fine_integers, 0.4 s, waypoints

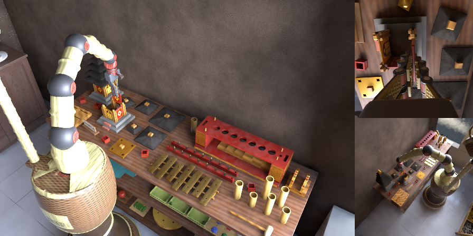R 664 138 210, 0 0 -100, 98 -22 0, 4. Base. Camera -657 -854 1422, 68 29 -67, 37 -93 -2
66385,13771,20977,-24494,-19669,-7,410,0,0,0

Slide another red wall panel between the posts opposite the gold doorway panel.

66339,13790,18006,-24495,-19669,-22,0,5,0,-1
